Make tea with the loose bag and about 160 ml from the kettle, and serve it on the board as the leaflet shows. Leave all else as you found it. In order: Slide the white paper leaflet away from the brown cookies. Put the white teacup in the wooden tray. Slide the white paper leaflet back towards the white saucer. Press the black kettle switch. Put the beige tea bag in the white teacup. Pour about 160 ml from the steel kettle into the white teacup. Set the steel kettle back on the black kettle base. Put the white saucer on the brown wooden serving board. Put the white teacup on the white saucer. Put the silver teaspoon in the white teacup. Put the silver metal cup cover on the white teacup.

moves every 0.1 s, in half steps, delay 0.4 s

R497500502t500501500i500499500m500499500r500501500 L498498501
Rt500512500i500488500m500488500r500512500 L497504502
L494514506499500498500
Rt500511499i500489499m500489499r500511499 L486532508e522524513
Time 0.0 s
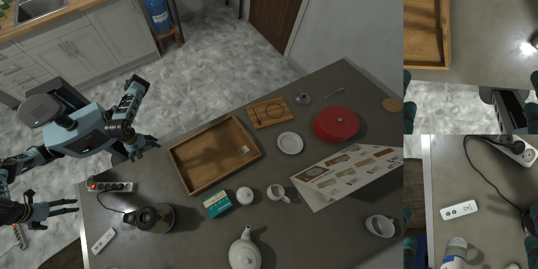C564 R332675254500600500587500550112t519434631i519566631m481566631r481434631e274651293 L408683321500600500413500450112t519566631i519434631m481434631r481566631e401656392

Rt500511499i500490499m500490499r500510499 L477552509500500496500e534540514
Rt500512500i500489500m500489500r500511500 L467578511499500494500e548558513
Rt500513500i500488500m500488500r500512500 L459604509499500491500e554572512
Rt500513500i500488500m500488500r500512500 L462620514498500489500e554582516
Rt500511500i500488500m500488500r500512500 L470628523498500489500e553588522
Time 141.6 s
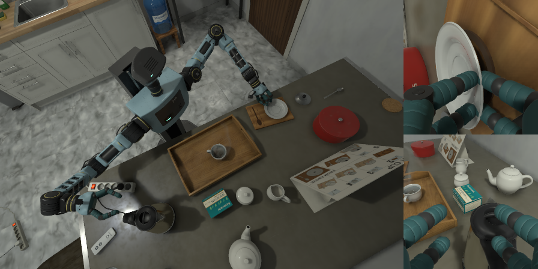C564 R390677263593537500500499400045t519470631i519531631m481530631r481470631e329714312 L573745414554566447454575547000t519514629i519500628m481499628r481513629e497679496

hold
L500500500
hold
Lm500531474r500462473
hold
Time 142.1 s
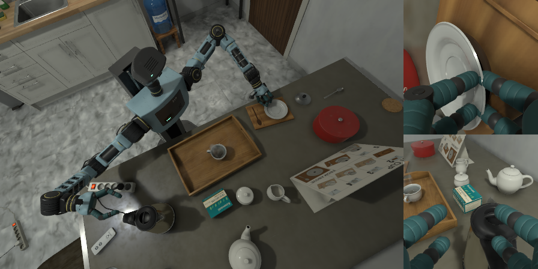C564 R390677263593537500500499400045t519470631i519531631m481530631r481470631e329714312 L573745414552569449451573548000t519514629i519500628m481500627r481513630e498679496

Lt500481491i500529477m500525482r500470482
Lt500493498i500511494m500509495r500489496
Lt500501500i500499500m500499500r500501500
Lt500503500i500497500m500497500r500503500
Lt500504500i500495500m500495500r500504500
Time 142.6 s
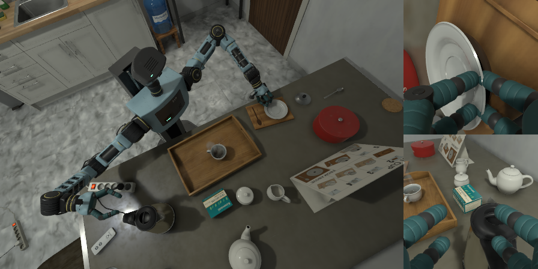C564 R390677263593537500500499400045t519470631i519531631m481530631r481470631e329714312 L573745414551569449451572548000t519514629i519500628m481499627r481513630e498679496

L498500501t500507500i500482501m500483502r500506500
Lt500507501i500482502r500507500
Lm500488502r500506500
Lt500500501i500494501m500494501r500502500
Lt500497500m500497501r500498500
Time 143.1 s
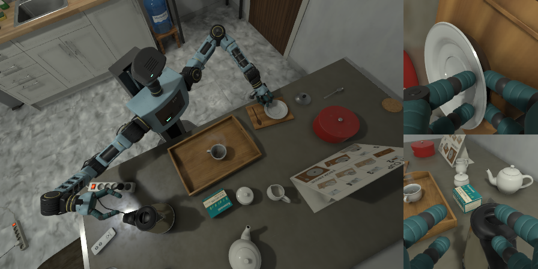C564 R390677263593537500500499400045t519470631i519531631m481530631r481470631e329714312 L573746413551569449451572549017t519522630i519489630m481489629r481521631e498680496

Lm500498501
L498498504
L496498505i500499500
L490496511
L486492515
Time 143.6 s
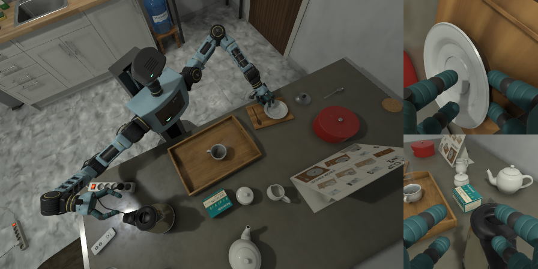C564 R390677263593537500500499400045t519470631i519531631m481530631r481470631e329714312 L573746413551569449451572549026t519522631i519480631m481480631r481522631e498680496

L482482520
L478468522
L477452523
L477436523
L477430523
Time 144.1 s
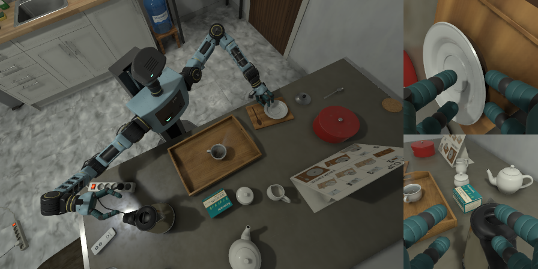C564 R390677263593537500500499400045t519470631i519531631m481530631r481470631e329714312 L571745415551569449451572549026t519521631i519479631m481479631r481521631e496677496

L477430523
L479442520
L484456517
L489474509
hold
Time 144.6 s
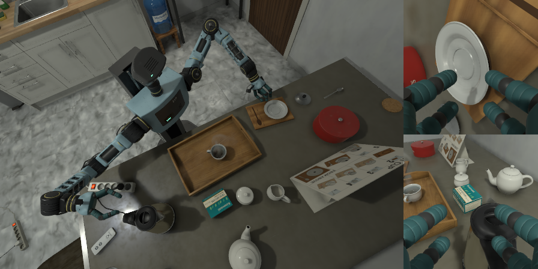C564 R390677263593537500500499400045t519470631i519531631m481530631r481470631e329714312 L567734420551569449451572549026t519521631i519479631m481479631r481521631e488669498

hold
hold
hold
hold
hold
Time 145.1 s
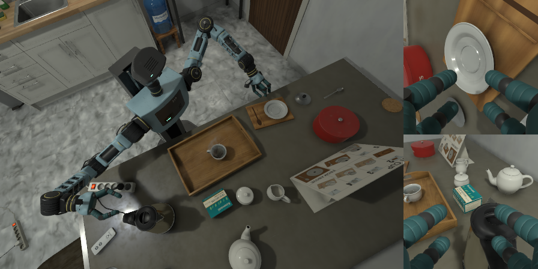C564 R390677263593537500500499400045t519470631i519531631m481530631r481470631e329714312 L565728421551569449451572549026t519521631i519479631m481479631r481521631e483668499

L501498502
hold
hold
L500500500
hold
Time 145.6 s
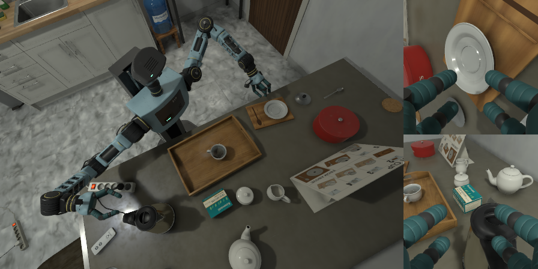C564 R390677263593537500500499400045t519470631i519531631m481530631r481470631e329714312 L565728421551569449451572549026t519521631i519479631m481479631r481521631e483668499

hold
hold
L495498496501506502500t500506500i500493500m500493500r500506500
L489496490502512503500t500518500i500482500m500481500r500518500
L478490476503522505500t500529500i500471500m500471500r500529500
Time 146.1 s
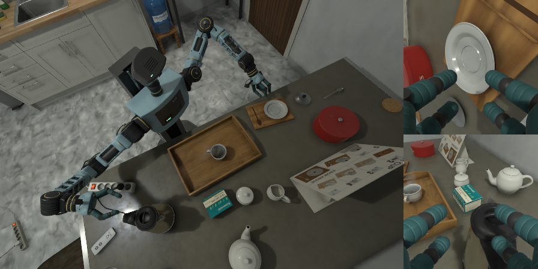C564 R390677263593537500500499400045t519470631i519531631m481530631r481470631e329714312 L565728421551569449451572549026t519521631i519479631m481479631r481521631e483668499

L466486460507534508500t500531500i500468500m500467500r500533500
L449476439509548511500t500521500
L436466422511560514500i500487499m500487499
L426456412515566517500
L422448405517570516500
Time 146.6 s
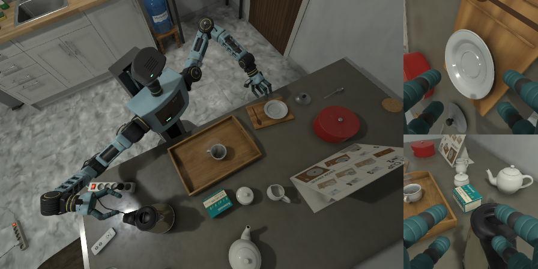C564 R390677263593537500500499400045t519470631i519531631m481530631r481470631e329714312 L562727418545571446454570554081t519550632i519453632m481453632r481547632e485671500

L420444406515568514500
L424442408514566512500
L427442413514562512500
L429440414515560510500
L426436409519560507500
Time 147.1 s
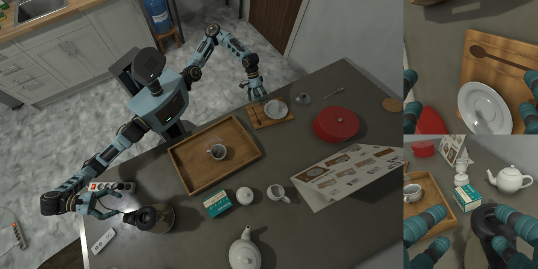C564 R390677263593537500500499400045t519470631i519531631m481530631r481470631e329714312 L549720402515580441474560576103t519560631i519440631m481440631r481560631e498684497

L418430400521564504500e585520311
L410428393523568500500e565464321
L407426393522570498500e545422335
Re500500500 L407430393523572495500e525402345
L407434393523574495500e506388347
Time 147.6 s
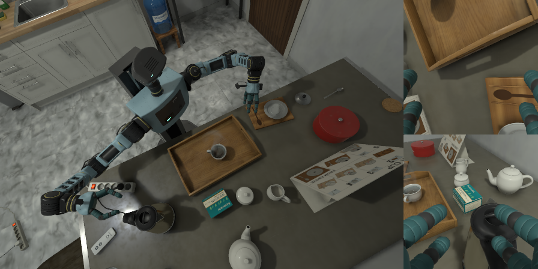C564 R390677263593537500500499400045t519470631i519531631m481530631r481470631e329714312 L533707383484586452507550586103t519560631i519440631m481440631r481560631e521709468

L408442394524576493500e486382352
L408450394523578491500e465380353
L410464398521578488500e447386362
L415476402520580486500e428392366
L419498409517580482500e416404376
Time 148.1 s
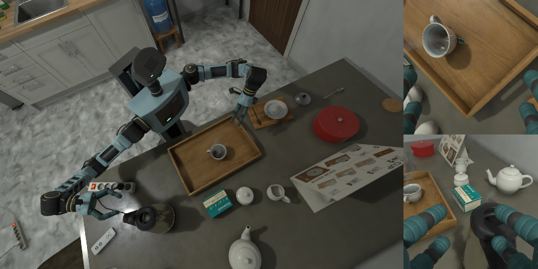C564 R390677263593537500500499400045t519470631i519531631m481530631r481470631e329714312 L517696364469592476545537581103t519560631i519440631m481440631r481560631e526692438

L426518416516582481500e407420385
L434544425514582480500e412448397
L443566436513582478500e418468411
L452590447510578478500e434484433
L462606460507574477500e452500447
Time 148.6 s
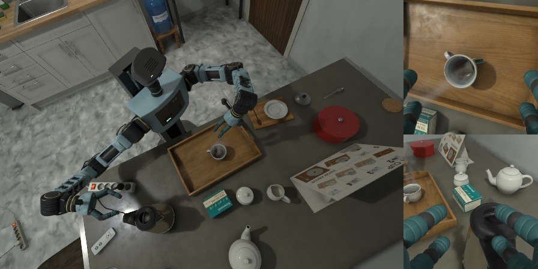C564 R390677263593537500500499400045t519470631i519531631m481530631r481470631e329714312 L500693344474596509587520546103t519560631i519440631m481440631r481560631e514672412

L472608473505566481500e471514464
L481602484502556485500e488522472
L488580491502540487500
L492558495499528491500
L495534499
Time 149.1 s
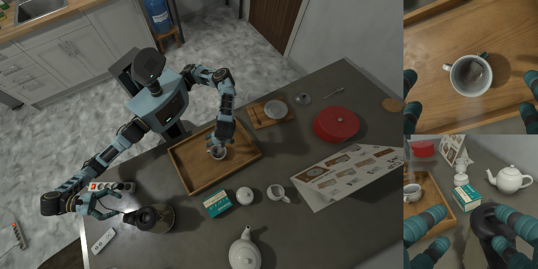C564 R390677263593537500500499400045t519470631i519531631m481530631r481470631e329714312 L493710335495597524600505500103t519560631i519440631m481440631r481560631e502669399

hold
L499506503
hold
hold
hold
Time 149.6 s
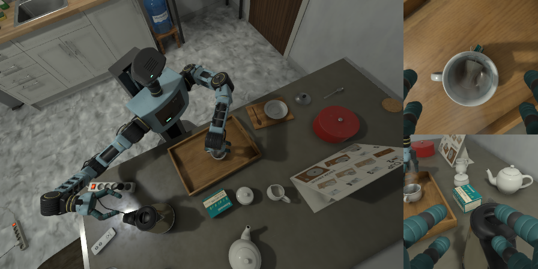C564 R390677263593537500500499400045t519470631i519531631m481530631r481470631e329714312 L492720334504597524599500485103t519560631i519440631m481440631r481560631e502672397

hold
hold
L500498504
hold
hold
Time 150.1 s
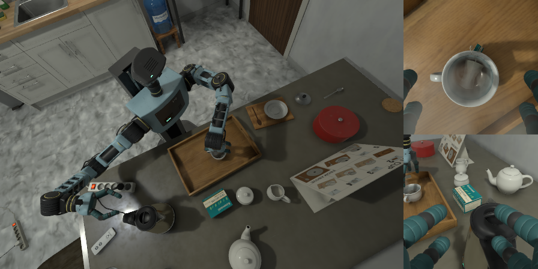C564 R390677263593537500500499400045t519470631i519531631m481530631r481470631e329714312 L492720334504597524599500485103t519560631i519440631m481440631r481560631e502672397

hold
L499508503
L499518503
L500536504
L501552506
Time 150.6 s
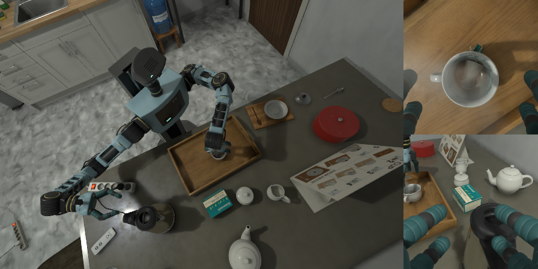C564 R390677263593537500500499400045t519470631i519531631m481530631r481470631e329714312 L492720334504597524599500485103t519560631i519440631m481440631r481560631e502672397

L501566506
L501572506500498500500
L500570504e508524498
L499564505
L499552505
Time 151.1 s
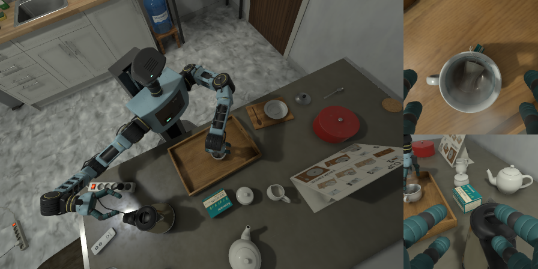C564 R390677263593537500500499400045t519470631i519531631m481530631r481470631e329714312 L492728335504597524599500485103t519560631i519440631m481440631r481560631e504675397

L499540505
L500528504
L501518502
hold
hold
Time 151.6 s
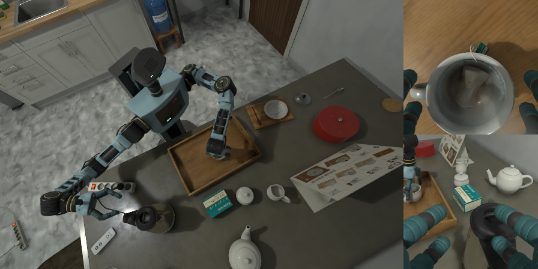C564 R390677263593537500500499400045t519470631i519531631m481530631r481470631e329714312 L492739335504597524599500485103t519560631i519440631m481440631r481560631e505679397

L499502503
hold
hold
hold
Lt500496500i500505500m500504500r500495500
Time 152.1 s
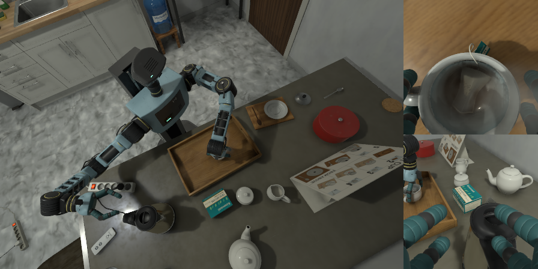C564 R390677263593537500500499400045t519470631i519531631m481530631r481470631e329714312 L492741335504597524599500485103t519560631i519440631m481440631r481560631e506680397

hold
Lt500496500i500505500m500504500r500495500
Lt500496500i500505500m500504500r500495500
Li500505500m500504500r500495500
Lt500496500i500505500m500504500r500495500
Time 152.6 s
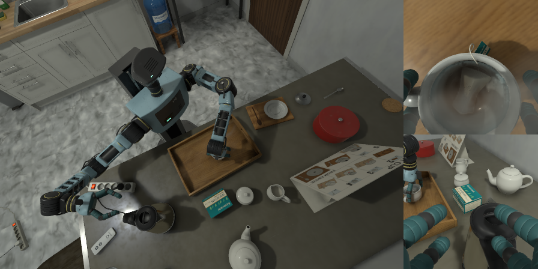C564 R390677263593537500500499400045t519470631i519531631m481530631r481470631e329714312 L492741335504597524599500485097t519557632i519444631m481443631r481557631e506680397

Lt500496500i500505500m500504500r500495500
Li500505500m500504500r500495500
Lt500496500i500505500m500504500r500495500
Lt500496500i500505500m500504500r500495500
Li500501500m500504500r500495500
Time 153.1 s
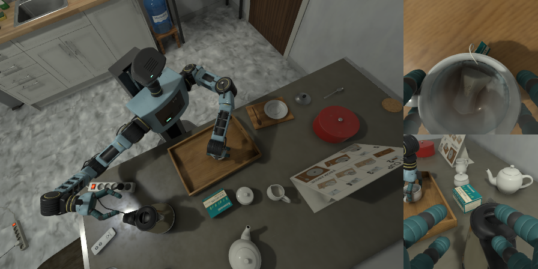C564 R390677263593537500500499400045t519470631i519531631m481530631r481470631e329714312 L492741335504597524599500485084t519551632i519450631m481448631r481550631e506680397

Lt500496500m500504500r500495500
Lt500496500m500504500r500499500
Lt500496500m500499500
Li500508500m500506500r500493500
Lt500488499i500522499m500521499r500478498
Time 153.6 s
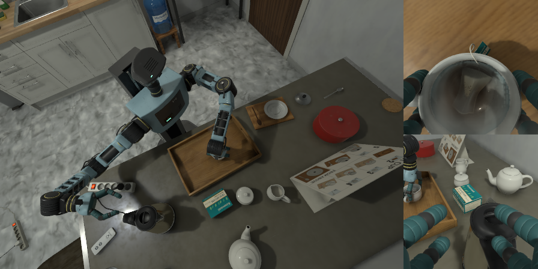C564 R390677263593537500500499400045t519470631i519531631m481530631r481470631e329714312 L492741335504597524599500485075t519545631i519453631m481454631r481544631e506680397

Lt500480497i500535495m500534495r500466494
Lt500478497i500537493m500536493r500463492
hold
L499494503
L499490503i500535494
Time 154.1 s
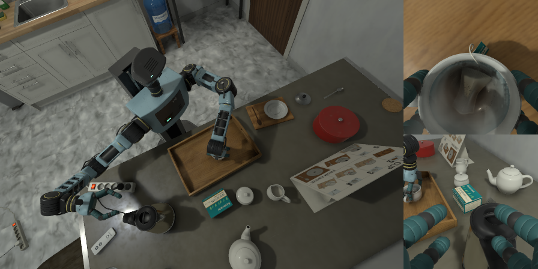C564 R390677263593537500500499400045t519470631i519531631m481530631r481470631e329714312 L492741335504597524599500485070t519542631i519456631m481456631r481542631e506680397

L499480503
L502470503
L507456508500498500500
L514444512500496500500
L529436525500492500500
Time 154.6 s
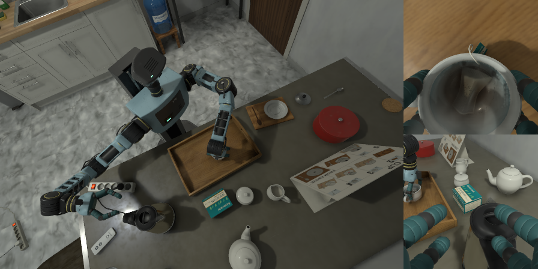C564 R390677263593537500500499400045t519470631i519531631m481530631r481470631e329714312 L492740335504597524599500485069t519542631i519456631m481456631r481542631e506680397

L545432536500490500500
L563434551500488500500e528468551
L579440562500486500500e534470561
L592448571500486500500e538476571
L600456577500488500500e538482575
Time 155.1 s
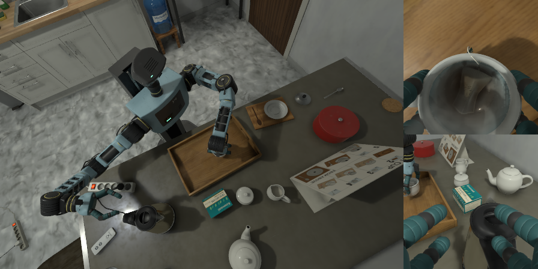C564 R390677263593537500501499400045t519470631i519531631m481530631r481470631e329714312 L495731338503597524599500488069t519542631i519456631m481456631r481542631e507676400

L605464581500488500500e538490578
L608470582502490499500e534494575
L609476584502490499500e531500575
L610480585502490499500e528502570
L610484585502490499500e524506567
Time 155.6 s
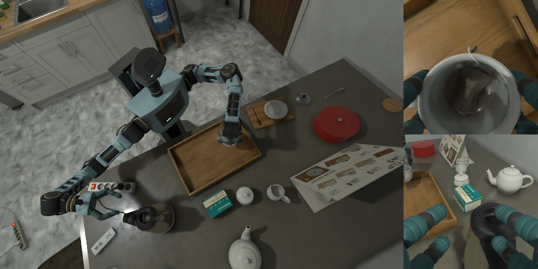C564 R390677263593537500501499400045t519470631i519531631m481530631r481470631e329714312 L512721350500597524600500497069t519542631i519456631m481456631r481542631e515672414

L610486585500490500500e519504563
L610490585500490500500
L610492585500490500500
L612496584502490499500
L610498585502492499500
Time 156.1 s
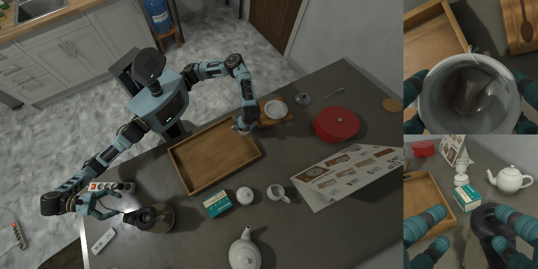C564 R390677263593537500501499400045t519470631i519531631m481530631r481470631e329714312 L532718366499597524600500503069t519542631i519456631m481456631r481542631e520672428

L610502585501490497500e508510533
L610506585501490497500e507510526
L609510584501490497500e506512517
L606516583501490497500e507516508
L601524579501488497500e508520498
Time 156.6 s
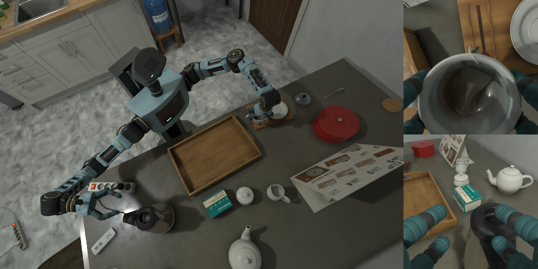C564 R390677263593537500500499400045t519470631i519531631m481530631r481470631e329714312 L555718383497597524599501510069t519542631i519456631m481456631r481542631e522675437

L596532573501486497500e505522490
L580536564502486499500
L566536551502488499500
L546532538501490497500
L531526524
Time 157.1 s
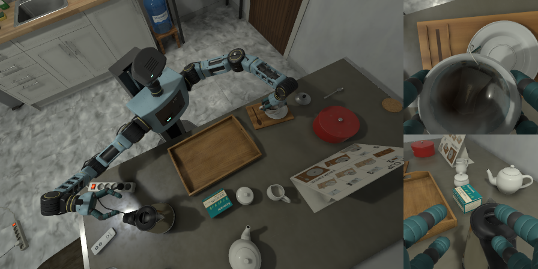C564 R390677263593537500500499400045t519470631i519531631m481530631r481470631e329714312 L574722398495597524598501518069t519542631i519456631m481456631r481542631e524678439

L515516514501496497500
hold
hold
hold
hold
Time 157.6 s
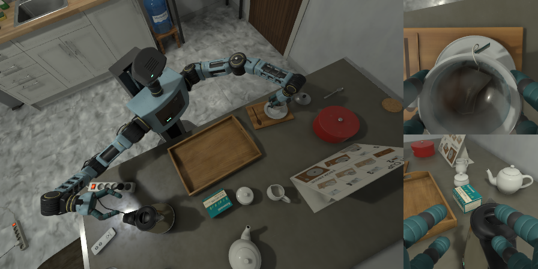C564 R390677263593537500500499400045t519470631i519531631m481530631r481470631e329714312 L582727404494597524597500524069t519542631i519456631m481456631r481542631e524681437

hold
hold
hold
hold
hold
